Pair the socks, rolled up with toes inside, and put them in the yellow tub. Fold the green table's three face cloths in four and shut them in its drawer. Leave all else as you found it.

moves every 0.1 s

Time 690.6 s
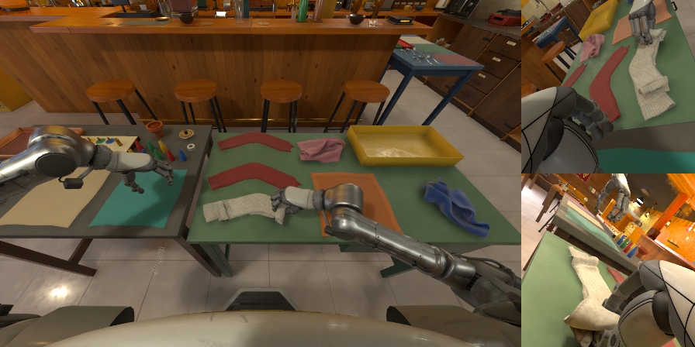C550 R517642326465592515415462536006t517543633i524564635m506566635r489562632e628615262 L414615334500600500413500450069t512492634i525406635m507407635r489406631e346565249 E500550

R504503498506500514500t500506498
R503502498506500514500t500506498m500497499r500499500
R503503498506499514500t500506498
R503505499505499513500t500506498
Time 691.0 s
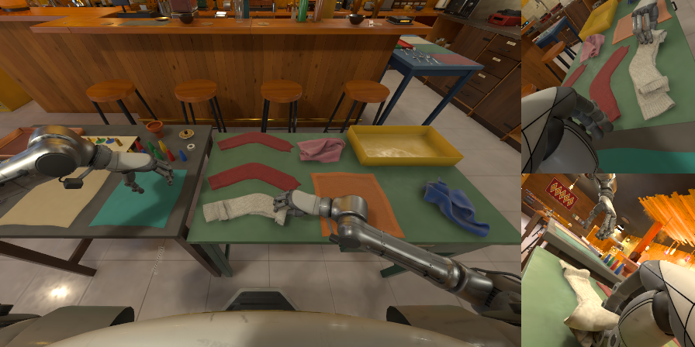C550 R517642326447582522424443531006t517543633i525563635m506565635r489561632e632613255 L414615334500600500413500450069t512492634i525406635m507407635r489406631e346565249 E500550

R503506499504499512500t500506498
R502505499504499510500t500506498
R502505499503500508500t500506498
R502504499502500505500t500506498
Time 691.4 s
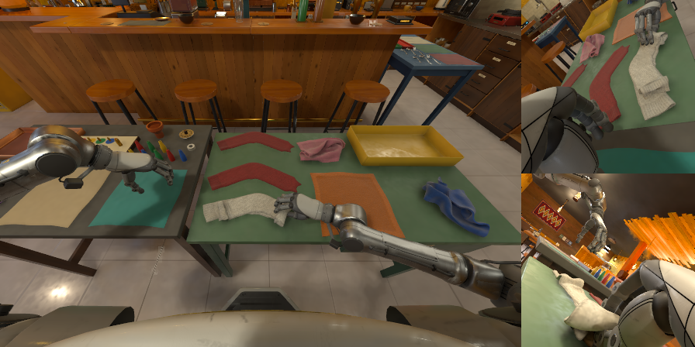C550 R517644326436572526433431527006t517543633i525563635m506565635r489561632e637606259 L414615334500600500413500450069t512492634i525406635m507407635r489406631e346565249 E500550

Rt500506498
Rt500506498
Rt500506498
Rt500506498
R501499499t500506498
Rt500506498
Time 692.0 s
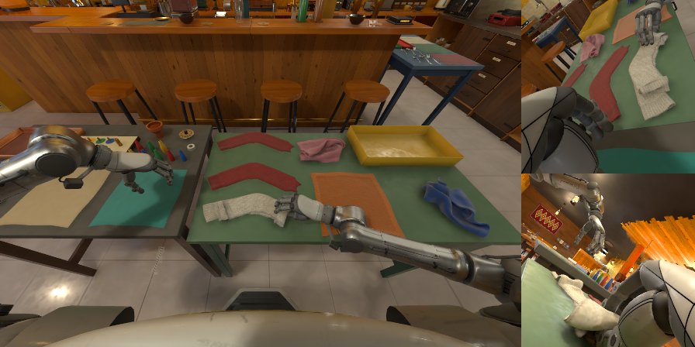C550 R518645326435571526434430526006t517543633i525563635m506565635r489561632e637604261 L414615334500600500413500450069t512492634i525406635m507407635r489406631e346565249 E500550

R501498499t500506498
R500498499t500506498
R500497499t500506498
R500496499t500505499
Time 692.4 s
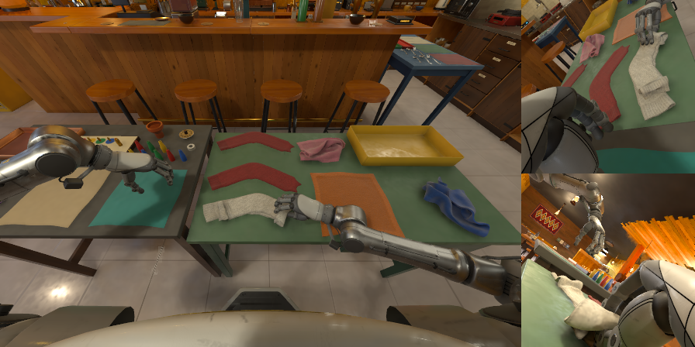C550 R517644326435571526434430526006t517543633i525563635m506565635r489561632e637604260 L414615334500600500413500450069t512492634i525406635m507407635r489406631e346565249 E500550

R500495499t499501500i499498499m500499500r500502500
R500496499t499494501i500503500m500502500r500506500
R500497499t499492501i500504500r500507500
R500497499t499492501i500504500m500503500
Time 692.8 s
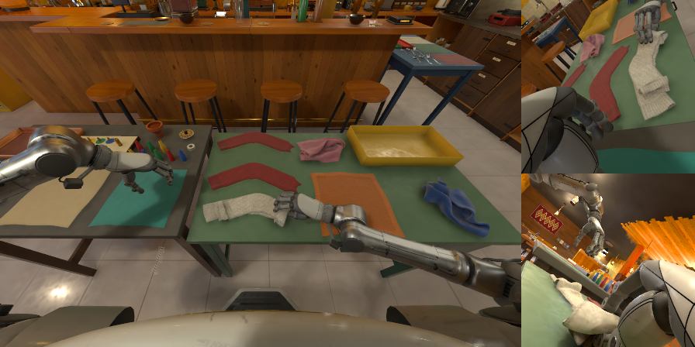C550 R517642326435571526434430526015t516536634i525567635m506567635r489567632e637605259 L414615334500600500413500450069t512492634i525406635m507407635r489406631e346565249 E500550

Rt499493501i500505501m500504501r500505500
R501498499500500499500i500503500
R501498498499500497500t499496500i500504500m500504500r500504500
R504499497497500493500t500498500i500502500m500502500
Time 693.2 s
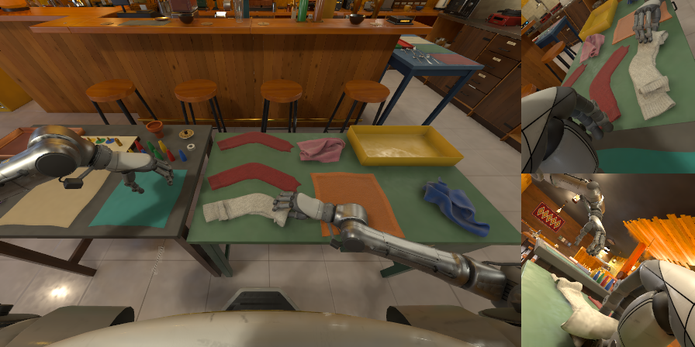C550 R517642326437573525432432527025t515530634i525571635m506572635r489572632e636606258 L414615334500600500413500450069t512492634i525406635m507407635r489406631e346565249 E500550

R508499496496500489500t500497500i500503500m500503500r500503500e494514484
R512499495495500488500
R513499494495501487500t500497500i500503500m500503500r500503500
R514500495495501487500
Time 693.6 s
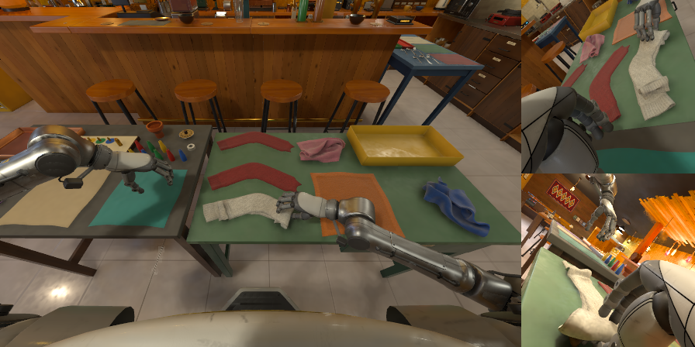C550 R522642324451585520421447532031t515527634i525574635m506575635r489575632e635610253 L414615334500600500413500450069t512492634i525406635m507407635r489406631e346565249 E500550

R515500494496500488500t500498500i500502500m500502500r500502500
R516500493496500489500t500498500i500502500m500502500r500502500
R515501493495500489500i500502500
R511501494496500490500t500498500i500502500m500502500r500502500
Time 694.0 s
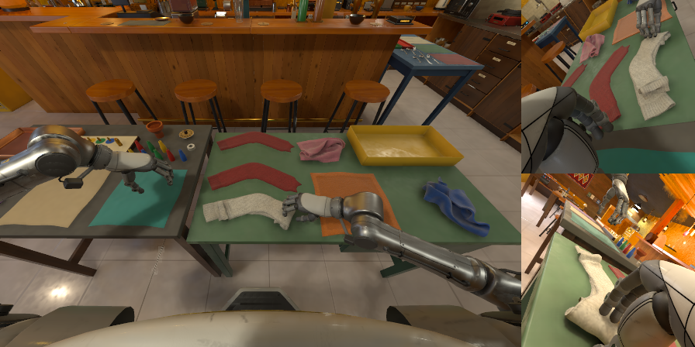C550 R529643321466593514414463535035t514525634i525577635m506577635r489577632e637606253 L414615334500600500413500450069t512492634i525406635m507407635r489406631e346565249 E500550

R506500497497500491500t500497500i500503500m500503500r500503500
R503498499498500494500
R501497499498500496500t499496500i500504500m500504500r500504500
R500496499499500497500t500498500i500502500m500502500r500502500
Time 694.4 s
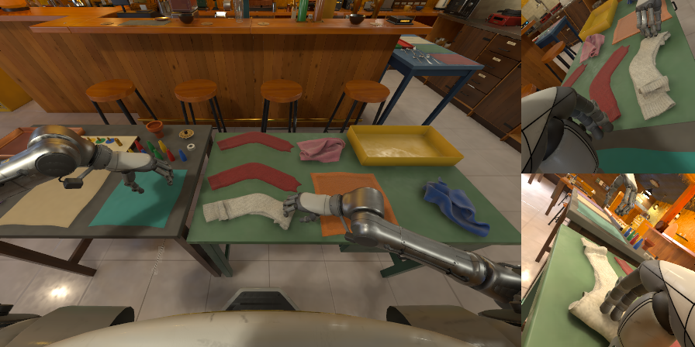C550 R530643320473596511411471536043t514521634i525581635m506581635r489581632e637605256 L414615334500600500413500450069t512492634i525406635m507407635r489406631e346565249 E500550

R499495500499500498500t499495500i500504500m500504500r500504500
R499494500499500498500t500498500i500501500m500501500r500501500
R499493500499500498500t499495500i500504500m500504500r500504500
R498492500499500498500t500498500i500502500m500501500r500502500
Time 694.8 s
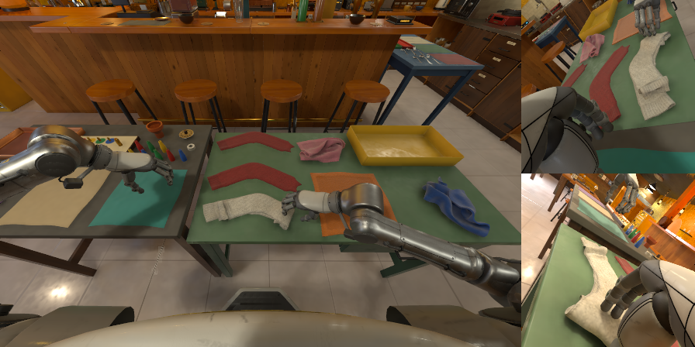C550 R529640321477597510410475537050t513517634i525584635m507584635r489585632e637605259 L414615334500600500413500450069t512492634i525406635m507407635r489406631e346565249 E500550

R497491499499500498500t499496500i500505500m500505500r500505500
R494490500499499498500t500499500i500501500m500502500r500502500e502486521
R494490501500499498500t499496500i500504500m500504500r500504500e512458537
R498492501500500498500t500498500i500501500m500501500r500501500e516444540
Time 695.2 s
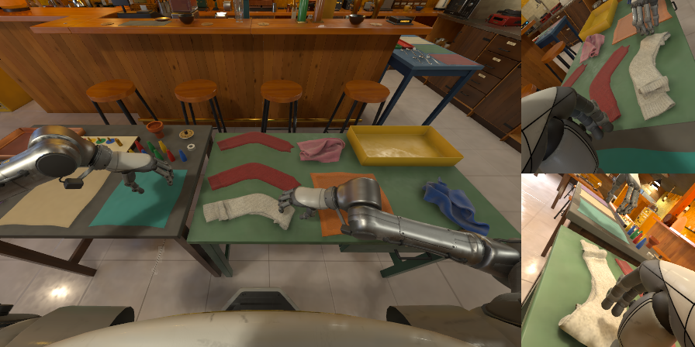C550 R527637321480598509409478536057t513514634i525588635m507588635r489589632e638598268 L414615334500600500413500450069t512492634i525406635m507407635r489406631e346565249 E500550

R500495499t499495500i500505500m500504500r500504500e511454529
R500496498499500500500t499494500i500506500m500506500r500505500e505473517
Ri500505500m500505500e502488508
hold
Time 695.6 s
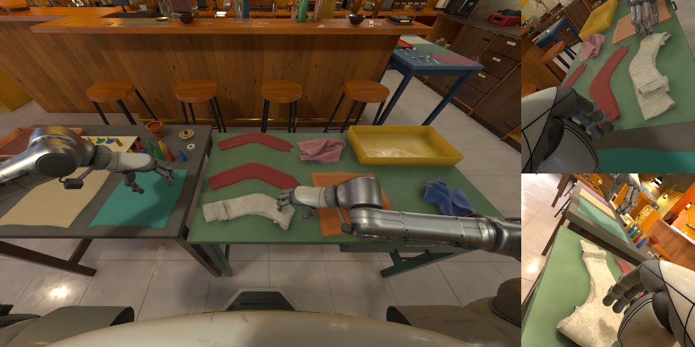C550 R527636321481598508409479537069t512508634i525593635m507593635r489593632e641585277 L414615334500600500413500450069t512492634i525406635m507407635r489406631e346565249 E500550

hold
hold
R497499501500500499500i500501500m500501500r500502500
R492499501499500498500t500498499i500503500m500503500r500503500
R486499502499500497500
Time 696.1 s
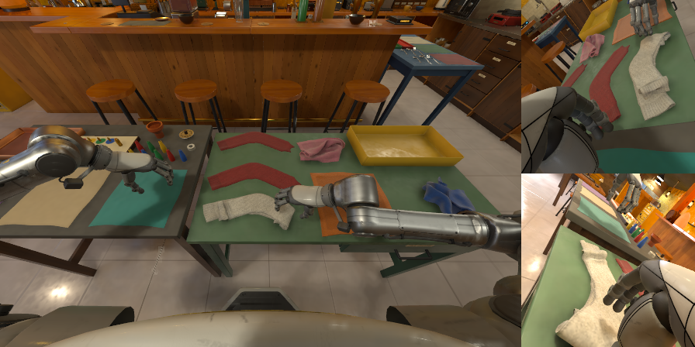C550 R524636321482598507409481537072t511507634i525595635m507595635r489596632e640586279 L414615334500600500413500450069t512492634i525406635m507407635r489406631e345565249 E500550

R482500503499500497500t500498500r500502500
R479500503498500496500t499496500i500503500m500504500r500504500
R478499503498500494500t500499500i500501500m500501500r500501500
R479498503498500494500t499497500i500504500m500504500r500503499
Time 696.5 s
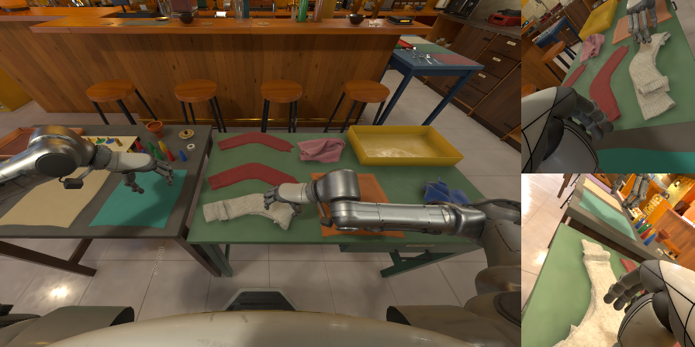C550 R516636323489599505408489537077t511504634i525598635m507598635r488598632e631591289 L414615334500600500413500450069t512492634i525406635m507407635r489406631e346565249 E500550

R482499503498500494500t500498500i500502500m500502500
R487499502498500494500t499495500i500505500m500505500r500505500
R491499501498500494500t500498500i500501500m500501500r500502500
R495502501498500496500t499496500i500504500m500504500r500504500
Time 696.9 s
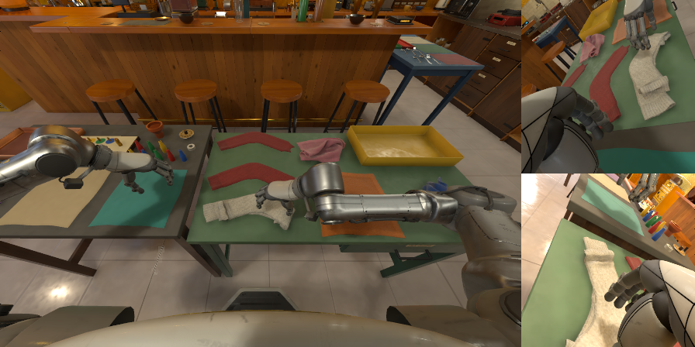C550 R511636324498600501407498537085t510500634i525602636m507602635r488602631e623592299 L414615334500600500413500450069t512492634i525406635m507407635r489406631e346565249 E500550

R498507500499500498500t499496500i500504500m500504500r500504500
R500513499499500499500
R501517499
R501516499
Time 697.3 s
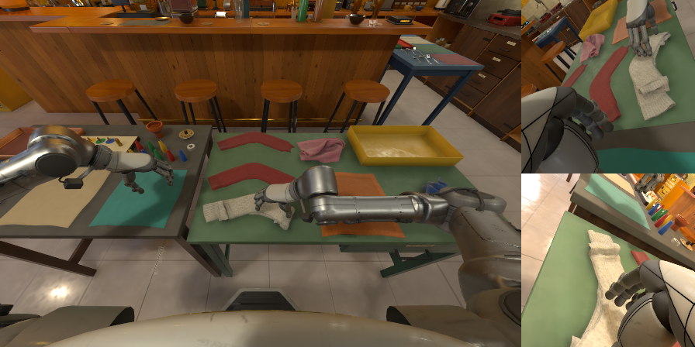C550 R510642324500600500407500537093t510496634i525606636m507606636r488606631e621595299 L414615334500600500413500450069t512492634i525406635m507407635r489406631e346565249 E500550

R501512499
R501506499
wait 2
R501500499
R501501499
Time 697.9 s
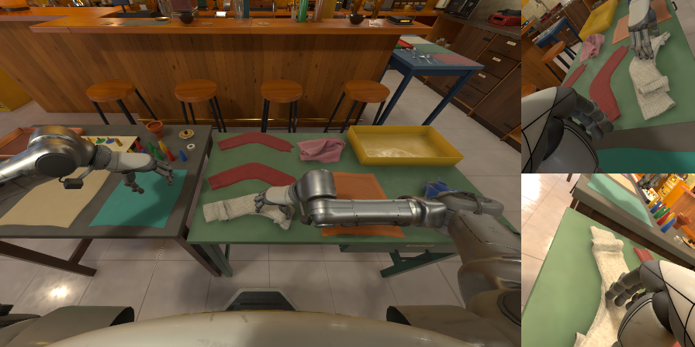C550 R510644324499600500407499537093t510496634i525606636m507606636r488606631e621597298 L414615334500600500413500450069t512492634i525406635m507407635r489406631e346565249 E500550

R500502499
R500503499
R501503499
R501503499
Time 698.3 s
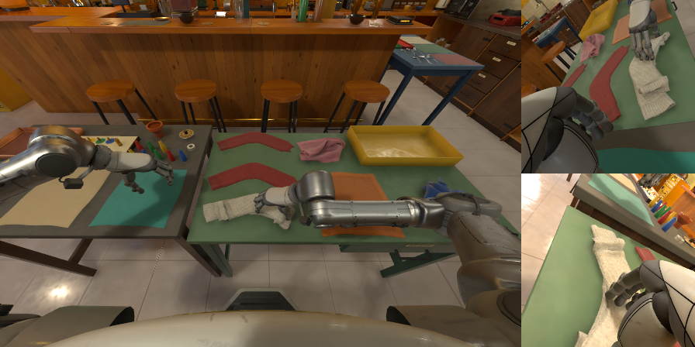C550 R510645324499600500407499537094t510496634i525606636m507606636r488606631e621597297 L414615334500600500413500450069t512492634i525406635m507407635r489406631e346565249 E500550

R501502499
R501502499t500501500
hold
hold
hold
R501502499
Rm499500500
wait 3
Rt500503500i500497500m500498500r500498500
R500502500t500505501i500498500r500494500
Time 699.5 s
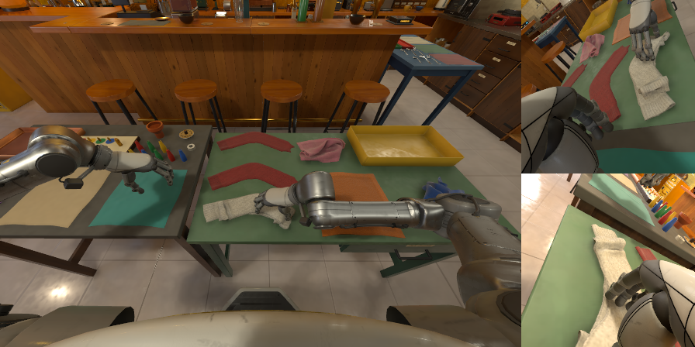C550 R510646324499600500407499537093t510496634i525605636m506606635r488606631e621598297 L414615334500600500413500450069t512492634i525406635m507407635r489406631e346565249 E500550

R500501500t500510501i500496500m500496500
R500501500t500514502i499494501m500495501r500495500
R500501500t500513501
R499502500t500510500i500495500m500496500r500497500
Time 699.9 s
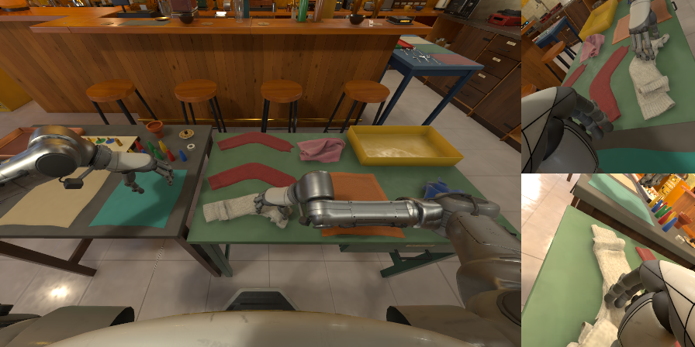C550 R510645324499600500407499537079t511505635i524599636m506602635r488599631e620598298 L414615334500600500413500450069t512492634i525406635m507407635r489406631e346565249 E500550

R499502500t499507500
Rt499506500i500497500m500496500r500497500
R500502500t500507499i500496500m500494500r500496500
R499502500t500507499
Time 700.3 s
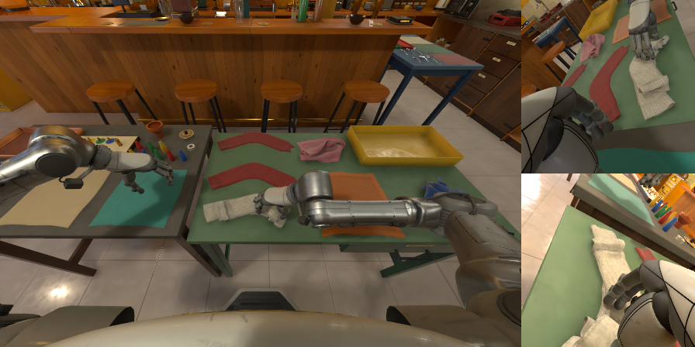C550 R509645325500600500407500537070t512511635i525595636m506598635r489596631e620598298 L414615334500600500413500450069t512492634i525406635m507407635r489406631e346565249 E500550

Rt500507499i500496500m500495500r500496500
R500501500t500508499i500494499m500493500r500494500
R500502500t500508499i500493499m500493500r500493500
R499502500t500508499i500493499m500492500r500493500
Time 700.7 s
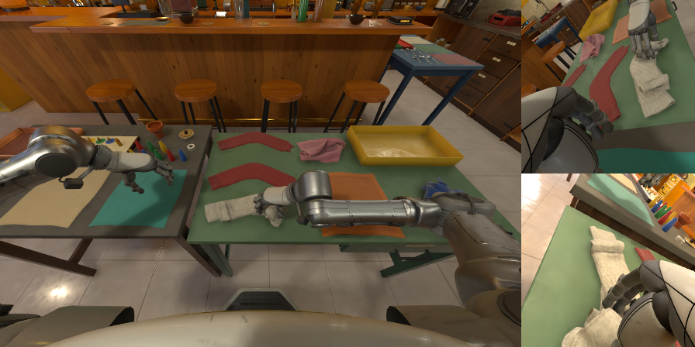C550 R509646325499600500407499537055t513519634i525588635m506591635r489589631e619598298 L414615334500600500413500450069t512492634i525406635m507407635r489406631e346565249 E500550

Rt500508499i500493500m500492500r500493500
R500502499t500507499i500494500m500493500r500494500
R500502500t500507500i500494500m500494500r500495500
R500502500t500506500i500495500m500494500r500495500
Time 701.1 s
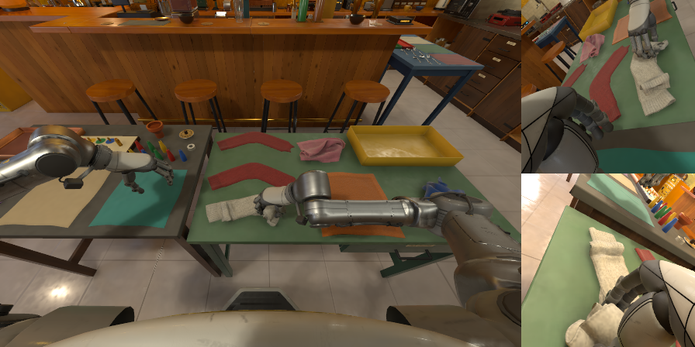C550 R508646325499600500407499537040t515526633i525581635m506584635r489581631e618599299 L414615334500600500413500450069t512492634i525406635m507407635r489406631e346565249 E500550

R500502500t500505500i500495500m500494500r500495500
R500502499t500506499i500495499m500494500r500495500
R500502499t500506499i500495499m500495500r500495500
R500502500t500505499i500496499m500496500r500496500
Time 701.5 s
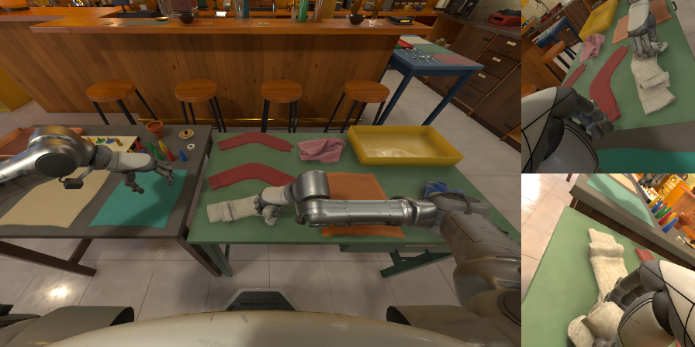C550 R507646325499600500407499537027t516532633i525575634m506577634r489575631e618599299 L414615334500600500413500450069t512492634i525406635m507407635r489406631e346565249 E500550

R500501500t499504499i500497500m500497500r500497500
R500501500t499504499i500497500m500497500r500497500
R499502500t499504499i500497500m500497500
Rt499503500m500497500r500498500
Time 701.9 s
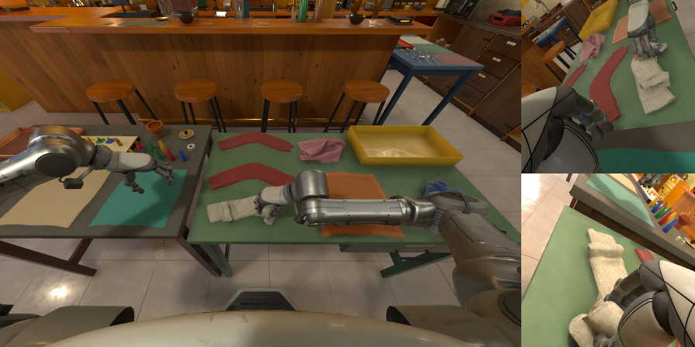C550 R507646326499600500407499537021t516535632i525571634m506573634r489571631e617599299 L414615334500600500413500450069t512492634i525406635m507407635r489406631e346565249 E500550

Rt499503500i500497500r500498500
R500502499t499504500m500498501r500498500
Rt500504499m500497500r500498500
R500502500t500505499i499497499m500497500r500497500
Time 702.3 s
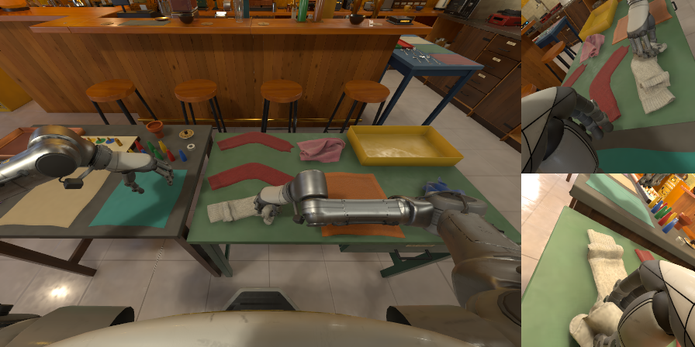C550 R506646326499600500407499537017t516537632i525569634m506571634r489569631e617599300 L414615334500600500413500450069t512492634i525406635m507407635r489406631e346565249 E500550

Rt500505499m500497500
Rt500504499i500497500
Rt499504499
Rt500504499m500498500r500499500
Rt500504499i500497499r500498500
Rt500505499m500498500
Rt500505499m500498500
Rt500505499m500498500
Rt500505499m500498500r500499500
Rt500505499
Rt500505499i499497500m500498500r500498500
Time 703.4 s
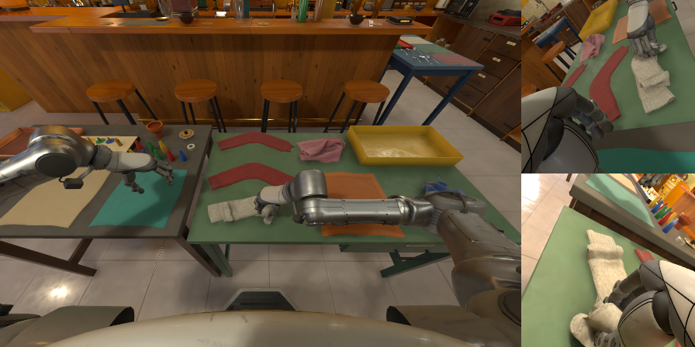C550 R506646326499600500407499537012t517539633i524566634m506568634r489565632e617599300 L414615334500600500413500450069t512492634i525406635m507407635r489406631e346565249 E500550

Rt500505499
Rt500505499m500497500
Rt500506498i500496499r500498500
Rt500506498m500497500
Rt500506498
Rt500506498
Rt500506498
Rt500506498
Rt500506498
Rt500506498
Rt500506498
Rt500506498
R502503498t500505499i499498500
R503503498t499500500i499500500m500499500r500502499
R504502498t498492502i500505501m500504501r500508499
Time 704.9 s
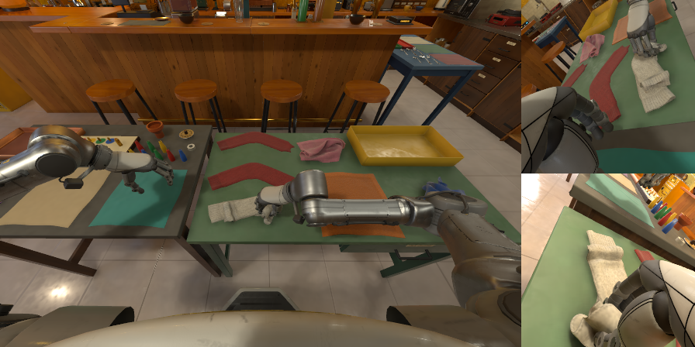C550 R506646326499600500407499537012t517538633i524566635m506567635r489565631e617599300 L414615334500600500413500450069t512492634i525406635m507407635r489406631e346565249 E500550

R505502497t499493502i501504501m500503501r500506500
R505502497t499492501i501505501m500504501r500506500
R505503498t499493501i501505501m500504501
R505502498t499492500i500505500m500504500r500503500
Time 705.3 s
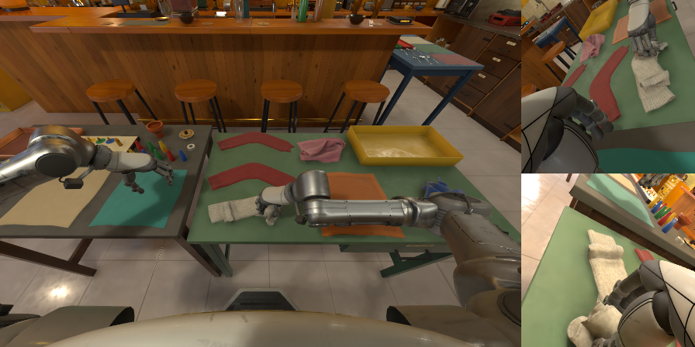C550 R508646325499600500407499537024t515531634i525571636m506572635r489572631e618599299 L414615334500600500413500450069t512492634i525406635m507407635r489406631e346565249 E500550

R505502497
R505502497t499493500i500505499m500504500r500502500
R505502498i500504500
R505502498t499493500i500506500m500506501r500505500
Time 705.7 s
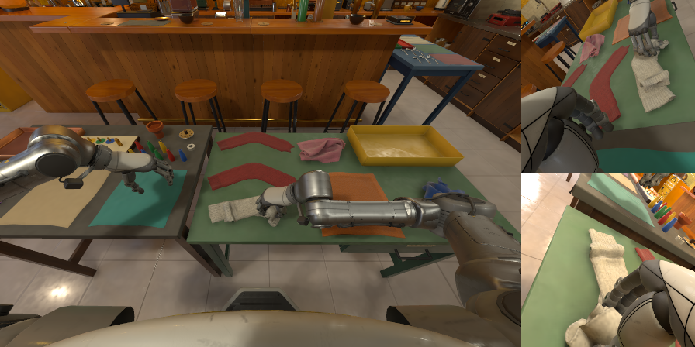C550 R509646325499600500407499537036t514525634i525577635m506577635r489574631e619599298 L414615334500600500413500450069t512492634i525406635m507407635r489406631e346565249 E500550

R505502498t499494500i500505500r500504500
R505502498t499491500i500508500m500507501r500506500
R505502498i500506500r500503500
R505502498t499492500i500507500m500508500r500505500
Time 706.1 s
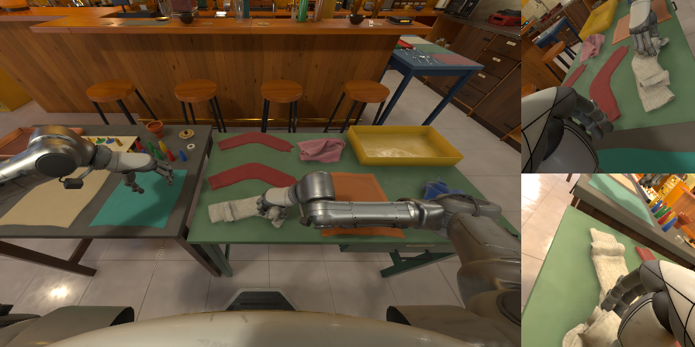C550 R510646324499600500407499537051t513516634i525584635m506583635r488580631e621598297 L414615334500600500413500450069t512492634i525406635m507407635r489406631e346565249 E500550

R504502498i500505500
R504501498t499492499i500508499m500509500r500506500
R504501498
R504502498t499492499i500508499m500510500r500507500
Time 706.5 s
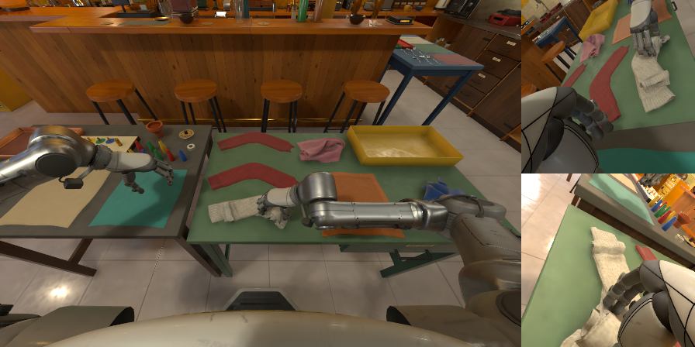C550 R512646324499600500407499537066t512509633i525592634m506590635r488587631e622598296 L414615334500600500413500450069t512492634i525406635m507407635r489406631e346565249 E500550

R504501498t499494500i500501501m500509500
R504501498t499492500i500502501m500511500r500507500
R504501498i500500501m500509500r500505500
R504501498t499493499i500504500m500510500r500507500
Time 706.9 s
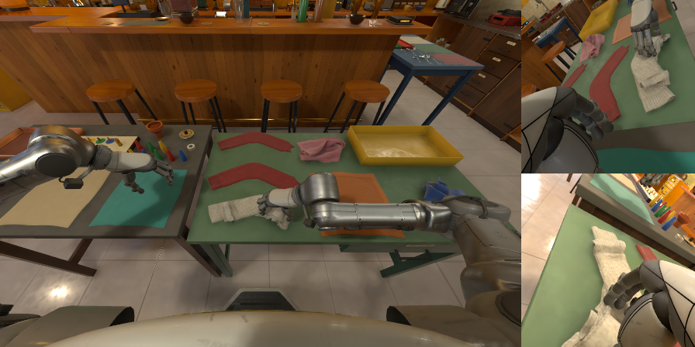C550 R513646323499600500407499537081t511501633i525596635m506601634r488594631e623597295 L414615334500600500413500450069t512492634i525406635m507407635r489406631e346565249 E500550

R505501498t500499500i500504500
R505501498t500500501i500507500m501509501r500507500
R504502498t500502501m501506501r500504500
R504501498t500498501i500507500m500507501r500505500
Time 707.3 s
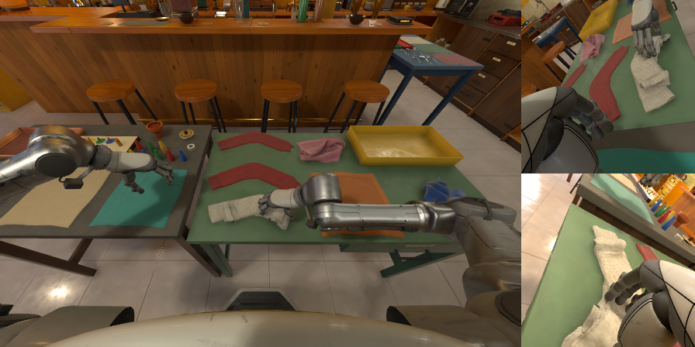C550 R514646323499600500407499537090t510500634i525603635m507608635r488602631e624597294 L414615334500600500413500450069t512492634i525406635m507407635r489406631e346565249 E500550

R504501498t499497500m500506500r500505500
R503501498i500502500
Ri500499500m500502500
R501501499m500499500
Rm500498501
Rm500497501
Rm500495501
R501500499500500500500t500501500i500499500m500499501
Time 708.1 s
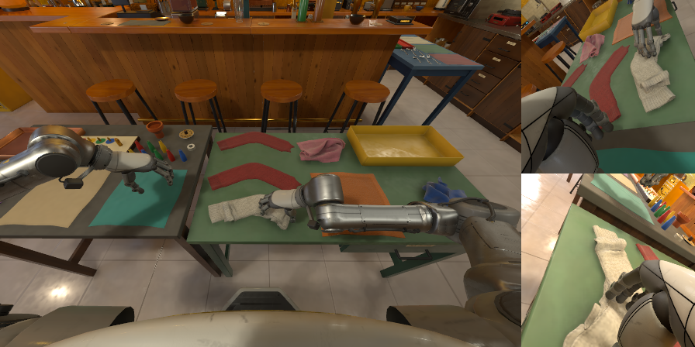C550 R515646322499600500407499537096t510497634i525606635m507611635r488606632e625596293 L414615334500600500413500450069t512492634i525406635m507407635r489406631e346565249 E500550

R501499499m500496500r500499500
R500499500500500499500i500499500m500494500
R498497500t500502500i500498500r500497500
R497494500500499499500i500497500m500494500
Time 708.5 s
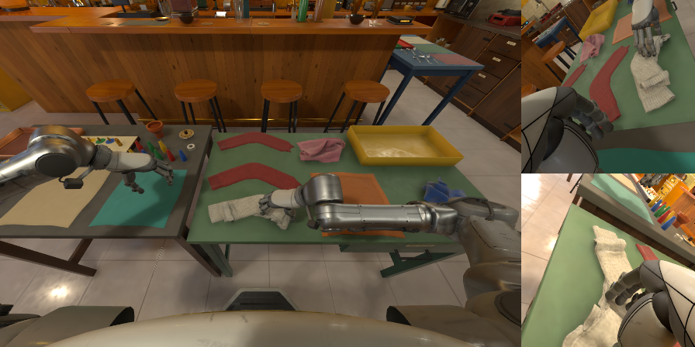C550 R515645322499600500407499537091t510498634i525604635m507607635r488605631e625596294 L414615334500600500413500450069t512492634i525406635m507407635r489406631e346565249 E500550

R496492500t501504500i500495500m500494500r500496500
R495492501499499499500t500501500i500499500m500499500r500496500
R495492501499499499500t500506501i500496501m500499501r500494500
R495493501t500502500i500497500m500498500r500499500
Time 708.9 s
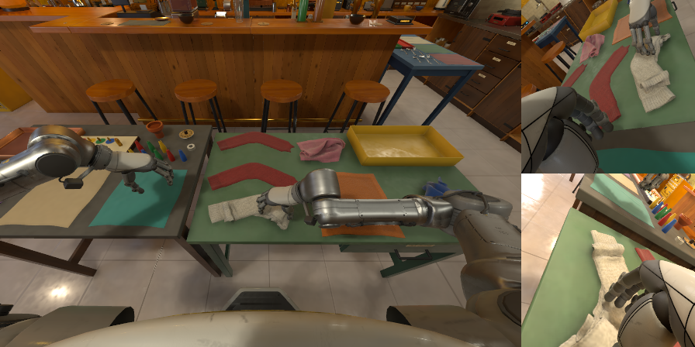C550 R512642323501600500407501536084t511502634i525601635m506603635r488599631e623595298 L414615334500600500413500450069t512492634i525406635m507407635r489406631e346565249 E500550

R496494501500498500500t501504500i500495500m500495500r500497500
R496494501i500497500m500495500r500496500
R497496501500499500500t501504500i500495500m500495500
R497497500500499499500t501504500i500495500m500495500r500495500
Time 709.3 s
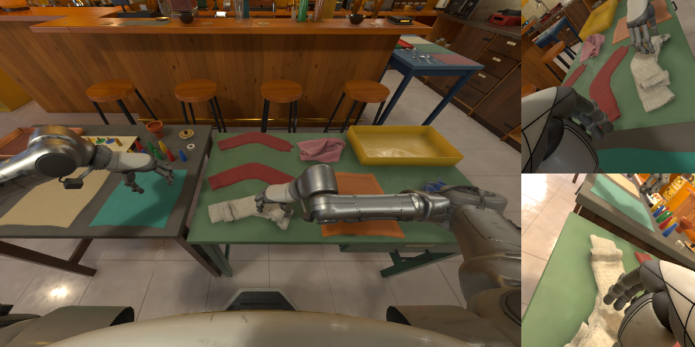C550 R511640324501600499406501534074t511506634i525595636m506597635r488595631e621593300 L414615334500600500413500450069t512492634i525406635m507407635r489406631e346565249 E500550

R497497500t501504500i500496500m500495500r500495500
R498497500500499500500t501504500i500495500m500495500r500495500
R499499500500499500500t501504500i500495500m500495500r500495500
R499499500500499500500t501504500i500495500m500495500r500495500
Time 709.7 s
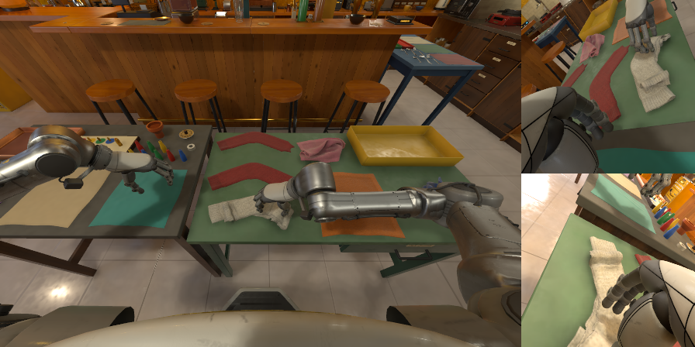C550 R509639324502600500406502533062t512511634i525588636m506591635r488589631e620593302 L414615334500600500413500450069t512492634i525406635m507407635r489406631e346565249 E500550

R499499499500499499500t501504500i500495500m500495500r500495500
R500499499500498499500t501504500i500495500m500495500r500495500
R500503499t501504500m500495500r500497500
R501508500t501504500
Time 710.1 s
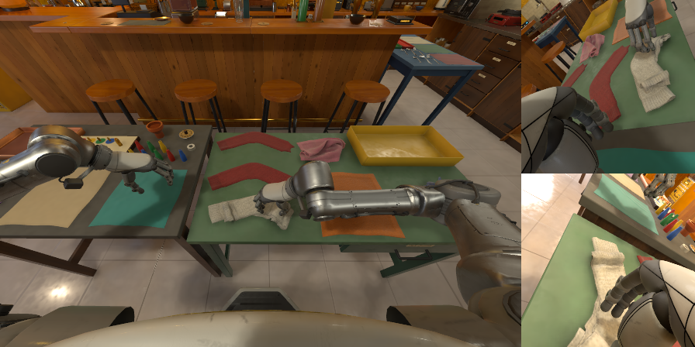C550 R509640324503600499405503531051t513516634i525583636m506584635r489583631e619592303 L414615334500600500413500450069t512492634i525406635m507407635r489406631e346565249 E500550

R501511499t500502500i500498500m500499500r500498500
R501511499t500506500i500495500m500499500r500495500
R501508499t500502500i500501500r500500499
R501504499i500502500r500502500
